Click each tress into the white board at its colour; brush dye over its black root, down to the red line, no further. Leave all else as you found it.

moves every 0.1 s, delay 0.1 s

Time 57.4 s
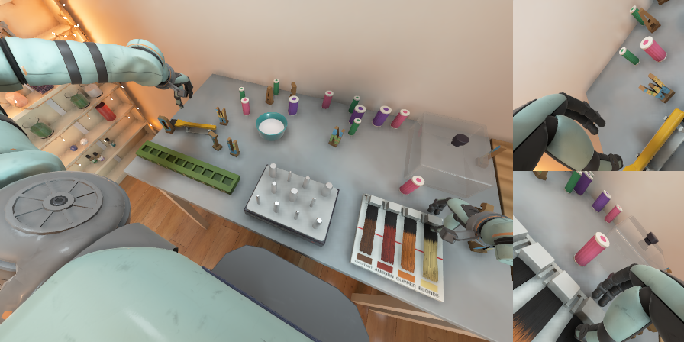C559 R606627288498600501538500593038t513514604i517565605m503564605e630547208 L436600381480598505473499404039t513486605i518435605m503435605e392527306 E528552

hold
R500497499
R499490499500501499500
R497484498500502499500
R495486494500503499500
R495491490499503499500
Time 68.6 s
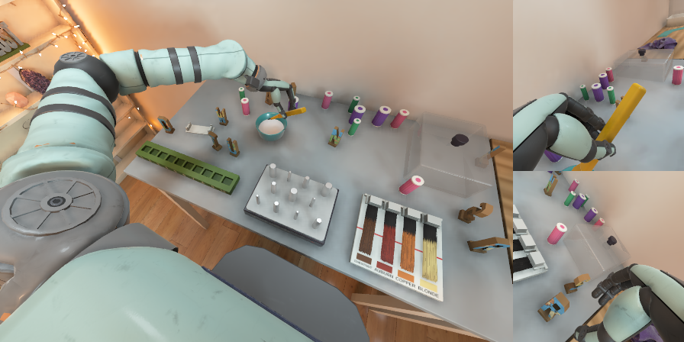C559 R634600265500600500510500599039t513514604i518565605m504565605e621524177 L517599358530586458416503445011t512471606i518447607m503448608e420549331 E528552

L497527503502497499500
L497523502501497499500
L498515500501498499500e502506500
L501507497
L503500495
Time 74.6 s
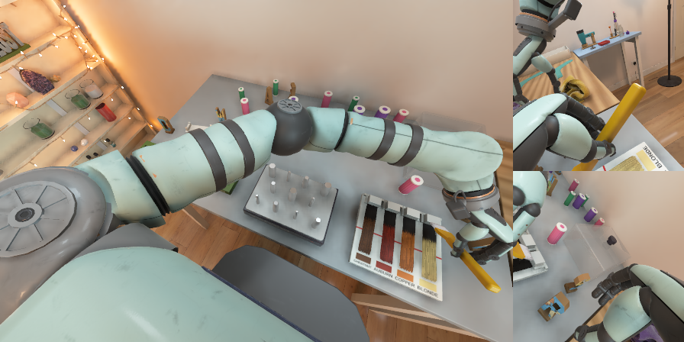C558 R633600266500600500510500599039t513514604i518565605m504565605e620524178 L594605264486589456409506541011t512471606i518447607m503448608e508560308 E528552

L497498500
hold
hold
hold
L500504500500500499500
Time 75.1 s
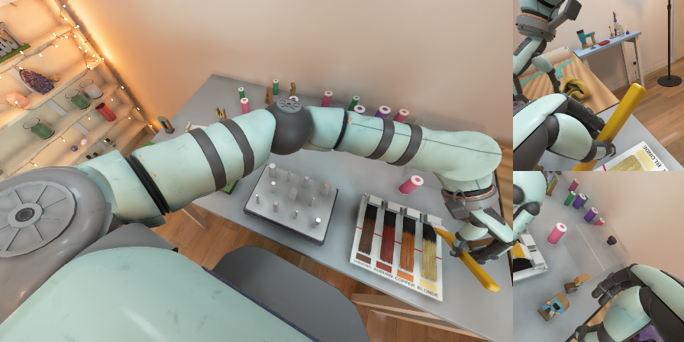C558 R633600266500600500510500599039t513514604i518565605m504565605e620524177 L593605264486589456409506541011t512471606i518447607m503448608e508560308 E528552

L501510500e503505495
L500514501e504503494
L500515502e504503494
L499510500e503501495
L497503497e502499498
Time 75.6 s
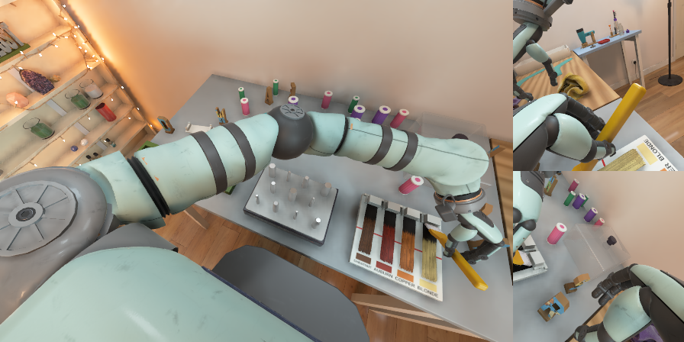C558 R633600266500600500510500599039t513514604i518565605m504565605e620524177 L594611265486589456409506542011t512471606i518447607m503448608e509562307 E528552

L495499494e500497500
L494499491e499499502
L493498487e499499502
L491498484499500500500e498501502
L491498483
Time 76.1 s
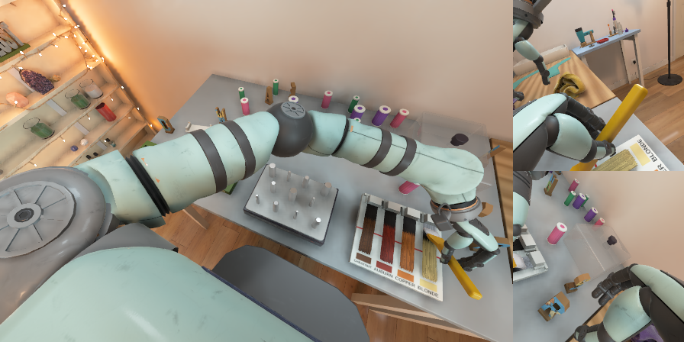C559 R633600265500600500510500599039t513514604i518565605m504565605e620524177 L593612262486589456409506541011t512471606i518447607m503448608e508561308 E528552

L491499483
L491498485
L492498488
L494498491
L496498494
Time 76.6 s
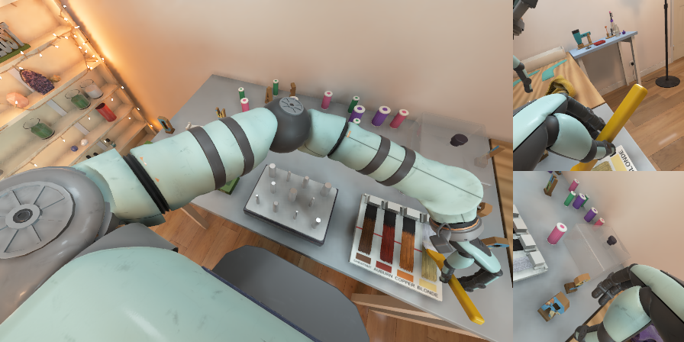C558 R633600266500600500510500599039t513514604i518565605m504565605e620524178 L589612253486589456409507541011t512471606i518447607m503448608e507560309 E528552

L498498496
hold
L498499499
hold
L500498504
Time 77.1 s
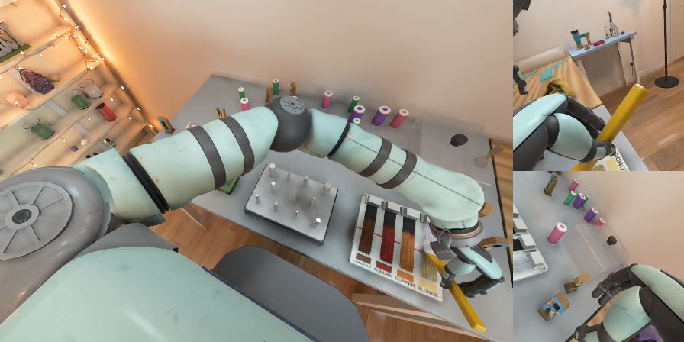C558 R633600266500600500510500599039t513514604i518565605m504565605e620524178 L588612251486588455409507541011t512471606i518447607m503448608e508559309 E528552

L502496508
L504492512
L504488515
L497486520
L488489525
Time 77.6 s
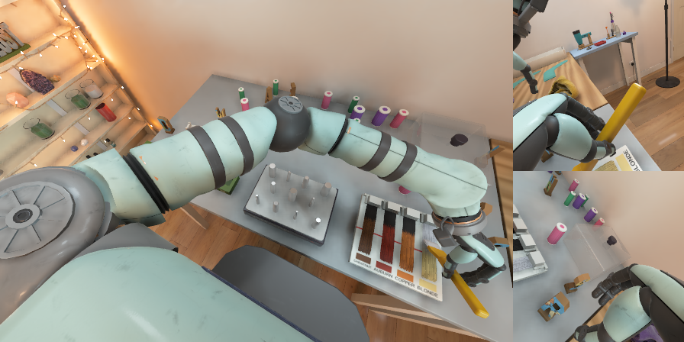C558 R633600266500600500510500599039t513514604i518565605m504565605e620524178 L590610256486588455409507541011t512471606i518447607m503448608e507559309 E528552

L483494528
L483498526500499500500
L490499515
L496499504
L499499499
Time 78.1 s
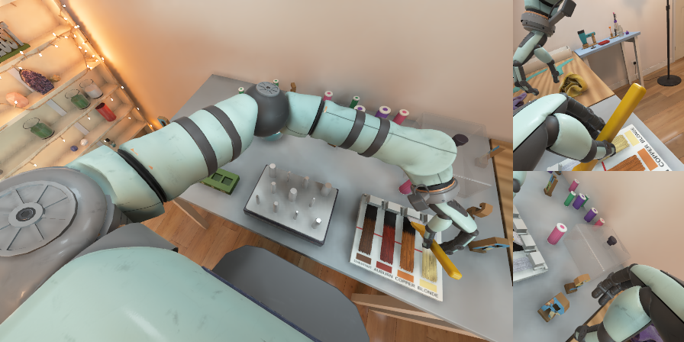C559 R633600265500600500510500599039t513514604i518565605m504565605e620524177 L584607269487588455409507540011t512471606i518447607m503448608e500559318 E528552

hold
hold
hold
L499507501e502503498
L499514502
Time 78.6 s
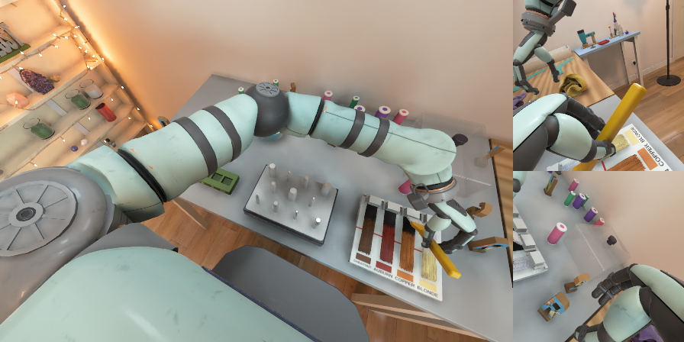C558 R633600266500600500510500599039t513514604i518565605m504565605e620524177 L584608269487588455409507540011t512471606i518447607m503448608e499559318 E528552

L499511500
L498503497
L496499493
L494498491
L492499487
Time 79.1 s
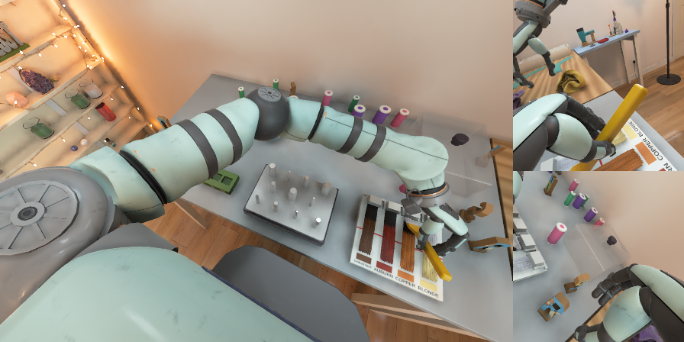C559 R633599265500600500510500599039t513514604i518565605m504565605e620523177 L583612268487588455409507541011t512471606i518447607m503448608e500560317 E528552

L491499484
L491498483
L492498484
L492498485
L492498487
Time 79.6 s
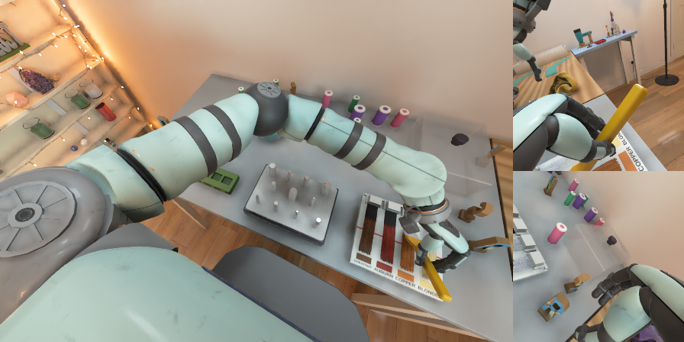C559 R633599265500600500510500599039t513514604i518565605m504565605e620523177 L580612260487589455409507540011t512471606i518447607m503448608e499558318 E528552

L494499490
L497499494
L498498496
L498498498
hold
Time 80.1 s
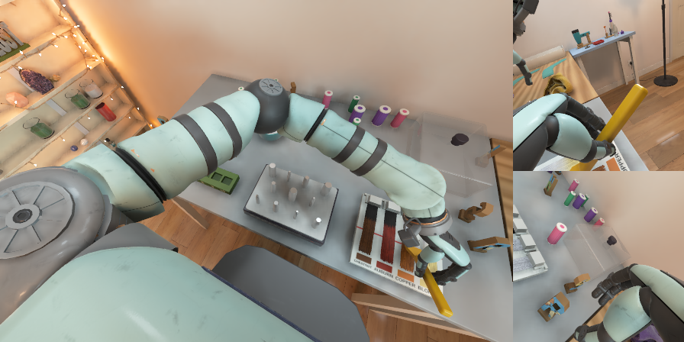C559 R633599265500600500510500599039t513514604i518565605m504565605e620523177 L578612256487588455409507540011t512471606i518447607m503448608e500557318 E528552

hold
L500498504
L502497508
L504492512
L506486514
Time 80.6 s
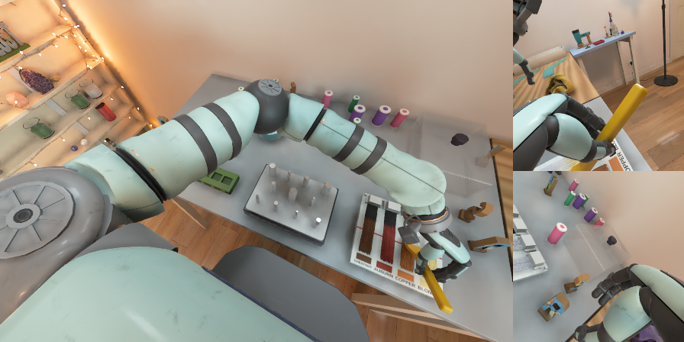C559 R633599265500600500510500599039t513514604i518565605m504565605e620523177 L578612257487588455409507541011t512471606i518447607m503448608e499557318 E528552

L506481516e501492501
L506478516
L505477513
L503481509
L500488504
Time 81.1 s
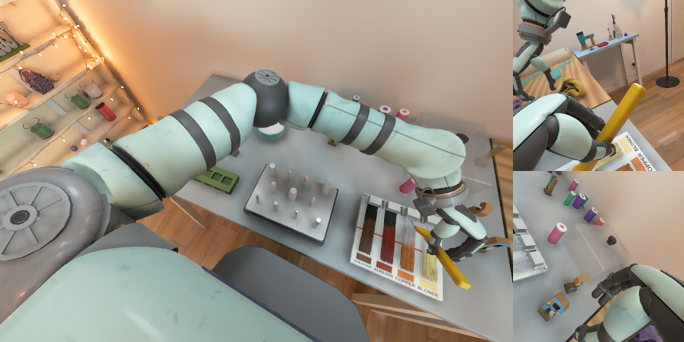C559 R633599265500600500510500599039t513514604i518565605m504565605e620523177 L582603265487588455409507541011t512471606i518447607m503448608e499554319 E528552

L499495501
hold
hold
hold
hold
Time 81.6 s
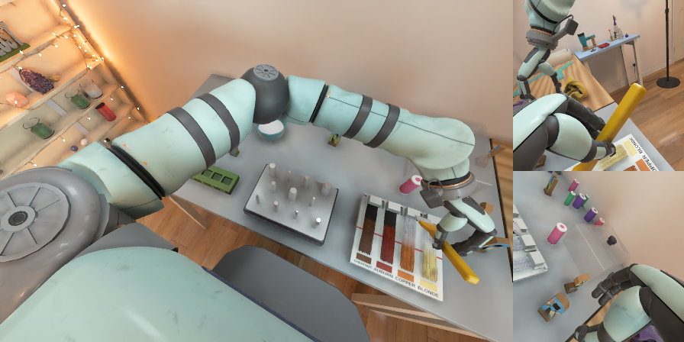C559 R633599265500600500510500599039t513514604i518565605m504565605e620523177 L583600267487588455409507540011t512471606i518447607m503448608e499552319 E528552

L498499499
hold
L499499499
hold
hold
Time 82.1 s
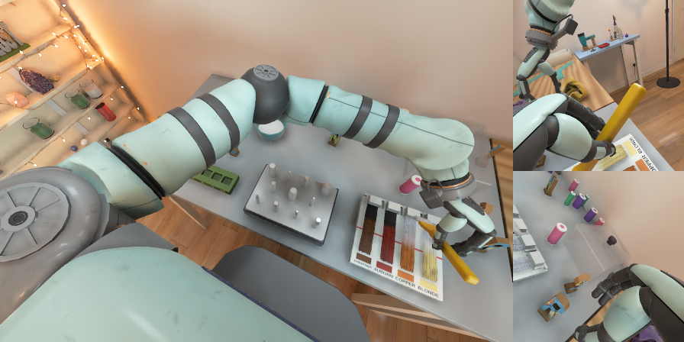C559 R633599265500600500510500599039t513514604i518565605m504565605e620523177 L583600266487588455409507540011t512471606i518447607m503448608e499552319 E528552

hold
L498490500
L497479501
L493469506500499500500
L487464513500496500500
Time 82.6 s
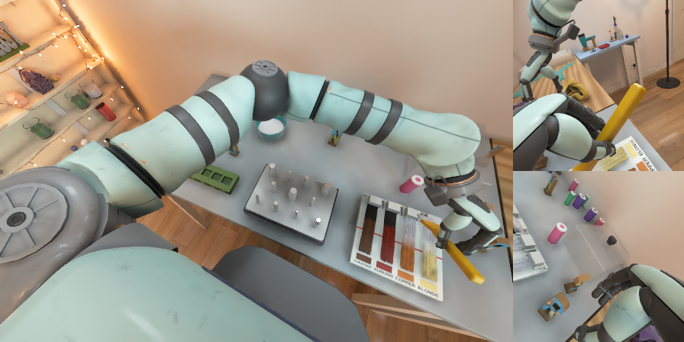C559 R633599265500600500510500599039t513514604i518565605m504565605e620523177 L583597267487588455409507540011t512471606i518447607m503448608e499550320 E528552

L477473525500493500500e472478520
L469485536499491500500e461486524
L465494542499490500500e456493524
L465498543499490500500e454497521
L465499542499490500500e453498517
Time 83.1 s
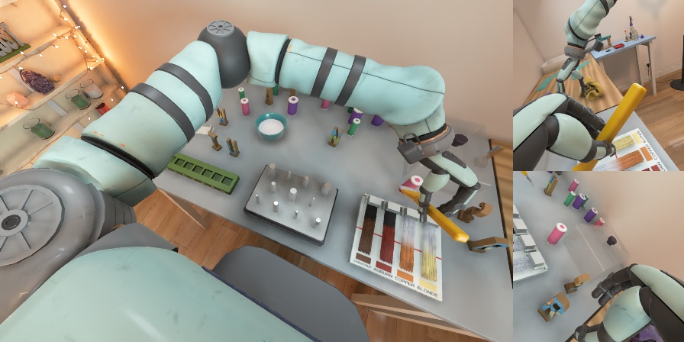C558 R633600266500600500510500599039t513514604i518565605m504565605e620524177 L571585282494588454404507527011t512471606i518447607m503448608e482540331 E528552

R499498499 L465498541499490500500e456499512
L465499541499490501500e455500509
L465499542499490501500e456501506
L465499542499490501500e457502503
L465499542499490500500e459501500
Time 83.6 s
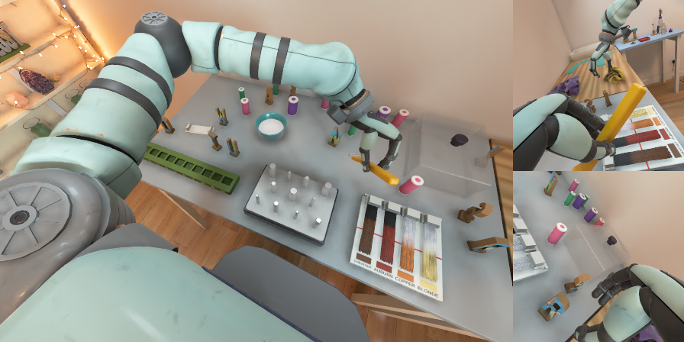C558 R634600265500600500510500599039t513514604i518565605m504565605e620524177 L553585305503587451401508508011t512471606i518447607m503448608e456539337 E528552

L465499541499490500500
L465499541500489500500
L466498541500489501500
L466498541499490501500
L466498542499490500500
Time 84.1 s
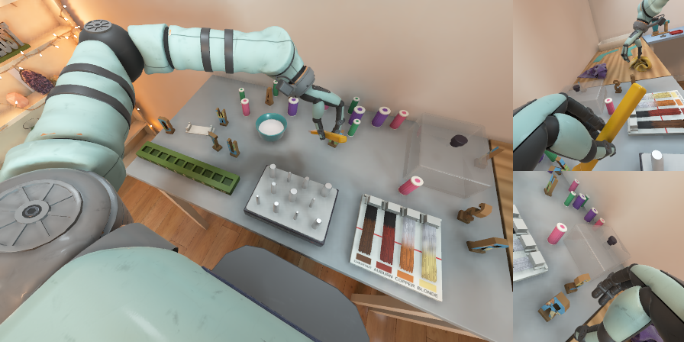C558 R634600265500600500510500599039t513514604i518565605m504565605e621524177 L535585328513587452401508487011t512471606i518447607m503448608e434540336 E528552

L465499542500490500500
L466501541500490500500e479499493
L468505538499490500500
L475517530500492500500
L483527520500495500500
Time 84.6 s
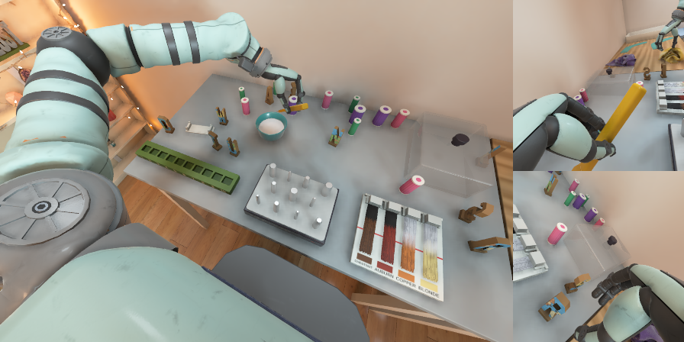C559 R634600265500600500510500599039t513514604i518565605m504565605e621524177 L519585349521586454405508470011t512471606i518447607m503447608e421540332 E528552

L491526509500497501500
L497520502
L500510499
hold
hold
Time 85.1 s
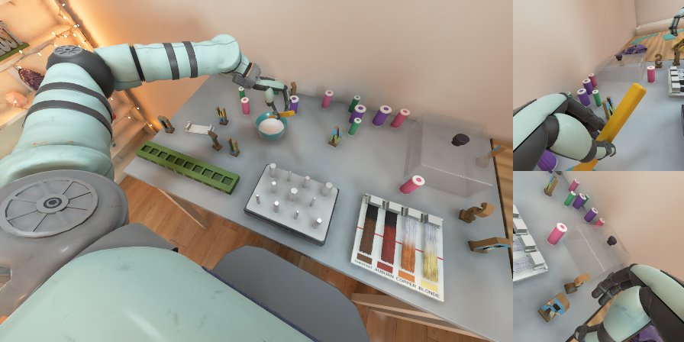C559 R634599265500600500510500599039t513514604i518565605m504565605e621523177 L513597357524586455407507464011t512471606i518447607m503447608e420546331 E528552

hold
L499499499
L499503499
L499509500
L498517501
